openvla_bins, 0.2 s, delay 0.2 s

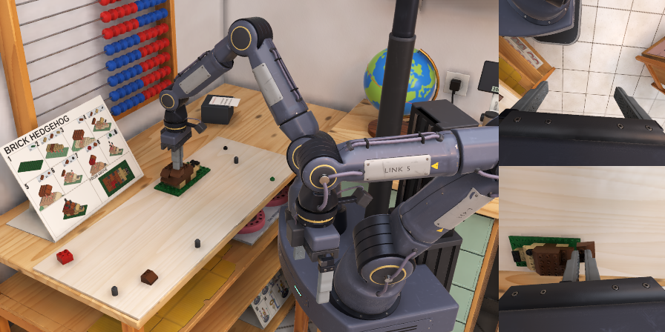R -218 -6 1783, -2 87 50, -37 46 -81, 9. L 109 191 1039, -1 87 50, 26 49 -83, 110. Base. Camera 1021, 1 -87 -50

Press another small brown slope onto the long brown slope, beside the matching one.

126 125 139 127 135 131 1 128 128 128 128 128 128 255 128 128 128
